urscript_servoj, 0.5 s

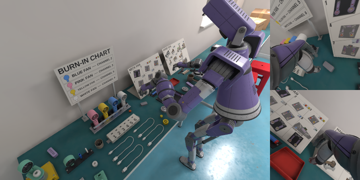R joints 9 21 -11 121 4 -49 14, 468 -177 123, 41 2 -91, 90 15 41, 45, tips 15 17 124, 24 77 125, 6 77 125, -10 40 66. L joints 32 43 -27 116 9 -92 71, 459 295 132, 4 1 -100, -78 -63 -4, 34, tips 15 -22 124, 24 -71 126, 6 -71 125, -10 -41 66. Torso joints 498. Base. Camera -98 918 899, 56 -51 -65, -70 -71 -5
servoj([0.1631, 0.3711, -0.1863, 2.1075, 0.0742, -0.8490, 0.2489]) # right
rq_move(137) # right
set_thumb([0.015, 0.017, 0.124]) # right
set_index([0.024, 0.077, 0.125]) # right
set_middle([0.006, 0.077, 0.125]) # right
set_ring([-0.010, 0.040, 0.066]) # right
servoj([0.5543, 0.7566, -0.4656, 2.0279, 0.1639, -1.6143, 1.2427]) # left
rq_move(164) # left
set_thumb([0.015, -0.022, 0.124]) # left
set_index([0.024, -0.071, 0.126]) # left
set_middle([0.006, -0.071, 0.125]) # left
set_ring([-0.010, -0.041, 0.066]) # left
set_torso([0.498])
set_base([0.000, 0.000, 0.0000])

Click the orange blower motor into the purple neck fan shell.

servoj([0.1612, 0.3706, -0.1868, 2.1036, 0.0740, -0.8456, 0.2488]) # right
rq_move(136) # right
set_index([0.024, 0.076, 0.125]) # right
set_middle([0.007, 0.076, 0.125]) # right
servoj([0.6070, 0.6737, -0.4235, 1.7562, 0.0751, -1.6651, 1.4147]) # left
rq_move(174) # left
set_thumb([0.015, -0.024, 0.124]) # left
set_index([0.024, -0.070, 0.125]) # left
set_middle([0.006, -0.069, 0.125]) # left
set_ring([-0.010, -0.040, 0.066]) # left
